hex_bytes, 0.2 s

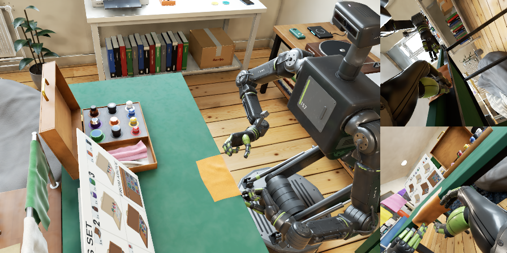R 255 879 782, -11 0 -99, -98 -13 11, 44, tips 15 17 125, 24 76 126, 6 76 125, -10 40 66, -21 39 60. L 241 908 597, -97 10 23, -23 0 -97, 0, tips 15 -42 126, 25 -50 126, 7 -50 127, -10 -43 56, -22 -42 51. Base. Camera 1635, 5 69 72, 100 -8 0

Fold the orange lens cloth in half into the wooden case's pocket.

78B8137FB6CF83E8B58AA800800800800800800800800800800800800800800800800800800800800800FFF800800800800800800800800800800800800800800800800800800
